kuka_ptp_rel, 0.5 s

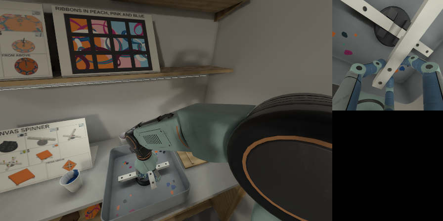R joints -25 6 109 -13 54 119, 391 153 112, 7 -8 -99, 5 -100 8, 41, tips 0 -13 147, 28 22 147, -28 22 147. Torso joints 154. Base. Camera 69 181 613, 84 -28 -47, -32 -95 0

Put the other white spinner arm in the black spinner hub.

PTP_REL {A1 -1.64, A2 4.00, A3 0.99, A4 -0.51, A5 -3.43, A6 4.68}
GRIP(25.7)
